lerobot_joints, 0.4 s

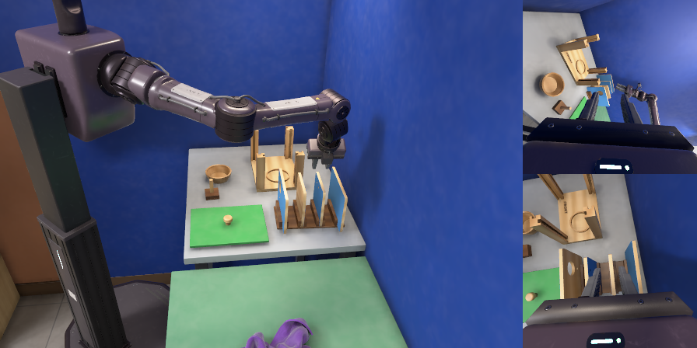R joints 41 81 -41 63 -73 18 -150, 477 -575 1066, 35 31 -88, 66 -76 0, 32. L joints -5 36 -21 141 -40 -24 -57, 377 -32 1182, 47 -83 -29, -4 -35 94, 40. Torso joints 880. Base. Camera -538 -1111 1766, 66 51 -55, 62 -79 2
{"right_j1.pos": 40.7, "right_j2.pos": 80.6, "right_j3.pos": -41.1, "right_j4.pos": 63.2, "right_j5.pos": -73.1, "right_j6.pos": 18.2, "right_j7.pos": -150.4, "right_grip.pos": 29, "left_j1.pos": -4.9, "left_j2.pos": 36.2, "left_j3.pos": -21.1, "left_j4.pos": 140.9, "left_j5.pos": -39.9, "left_j6.pos": -23.8, "left_j7.pos": -56.8, "left_grip.pos": 36, "t1.pos": 879.7, "forward.pos": 0.0, "left.pos": 0.0, "turn_left.pos": 0.0}

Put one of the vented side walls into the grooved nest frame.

{"right_j1.pos": 38.2, "right_j2.pos": 79.1, "right_j3.pos": -42.4, "right_j4.pos": 60.4, "right_j5.pos": -69.8, "right_j6.pos": 19.8, "right_j7.pos": -153.7, "right_grip.pos": 31, "left_j1.pos": -5.0, "left_j2.pos": 36.3, "left_j3.pos": -21.0, "left_j4.pos": 140.9, "left_j5.pos": -39.9, "left_j6.pos": -23.7, "left_j7.pos": -56.8, "left_grip.pos": 36, "t1.pos": 879.8, "forward.pos": 0.1, "left.pos": 0.1, "turn_left.pos": 0.0}
